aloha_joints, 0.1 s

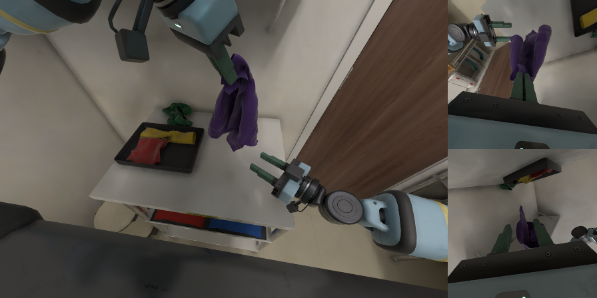R joints 87 57 -96 130 131 22 -69, 445 -55 157, 55 83 -7, -84 55 0, 45. L joints 134 32 -70 111 97 -86 39, 450 43 400, 37 -38 -85, 71 70 0, 2. Torso joints 431. Base. Head 8 50. Camera 177 11 517, 64 9 -76, 15 -99 0
[2.333, 0.557, -1.228, 1.940, 1.698, -1.493, 0.679, 0.02, 1.522, 0.990, -1.679, 2.269, 2.294, 0.377, -1.198, 0.41, 0.431, 0.000, 0.000, 0.000, 0.146, 0.867]

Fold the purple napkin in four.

[2.333, 0.558, -1.229, 1.940, 1.698, -1.493, 0.679, 0.00, 1.525, 0.976, -1.684, 2.261, 2.302, 0.382, -1.204, 0.41, 0.431, 0.000, 0.000, 0.000, 0.146, 0.867]
